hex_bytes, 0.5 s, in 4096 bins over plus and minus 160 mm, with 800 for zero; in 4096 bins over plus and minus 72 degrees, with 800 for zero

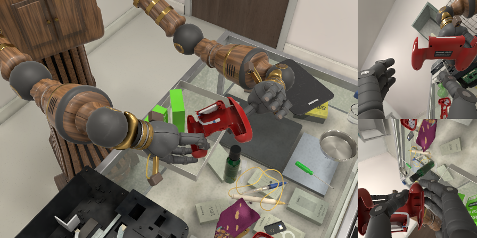R 36 670 458, 73 64 24, -68 70 20, 26, tips 0 -25 144, 23 12 145, 0 19 147, -23 19 146. L 158 601 492, -47 -30 -83, -64 77 8, 95, tips 0 57 145, 23 -56 147, 0 -56 147, -23 -56 146. Camera 868, 0 78 63, 100 0 0

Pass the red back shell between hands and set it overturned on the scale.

800800800800800800E878008008008008008008008008008008008007F77FDA087E28197ED8688007B38018008DD8008008DD8008008DD800
